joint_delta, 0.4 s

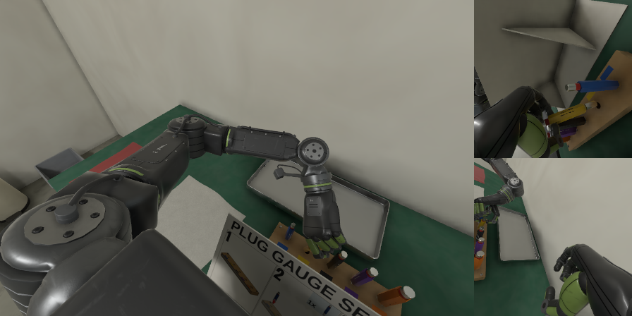R joints 121 84 -102 104 121 -66 -32, 433 -342 305, 11 13 -98, 63 76 18, 17, tips 17 24 106, 17 69 107, 6 43 74, -10 40 66, -22 39 59. L joints 69 30 -82 99 124 -71 -132, 345 -32 115, 5 -68 -73, 100 9 -2, 5, tips 18 -33 106, 18 -60 108, 7 -45 62, -10 -43 56, -22 -42 51. Torso joints 462. Base. Camera 87 46 582, 55 41 -73, 60 -80 0

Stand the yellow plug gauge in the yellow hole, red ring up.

Ri500501499m500500500r500500500l500500499 L496483493492481504496495t501492496i502507496m500500500r500501500l500500500 B500500500
